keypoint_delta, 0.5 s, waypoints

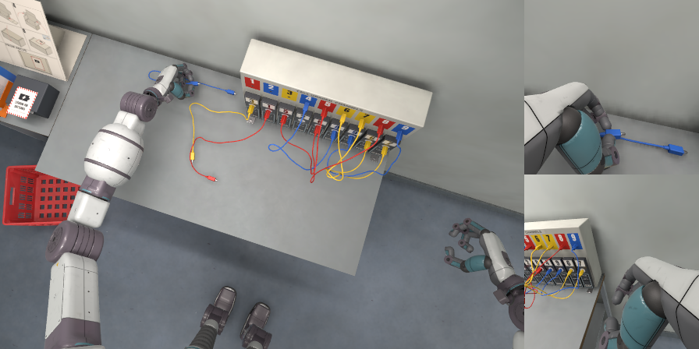R 497 1023 -25, -57 80 17, 38 7 92, 13, tips 24 35 133, 26 82 135, 9 55 93. L -257 1251 518, 59 80 8, 14 0 -99, 0, tips 24 -50 132, 26 -80 134, 9 -55 84. Base. Camera 1286, -1 99 15, 100 1 0

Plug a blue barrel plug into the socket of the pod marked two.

R500500500498500495501500503t500500500i500501500m499500500 L453452469511491508503497506t501493497i501507498m500499495 B500500500
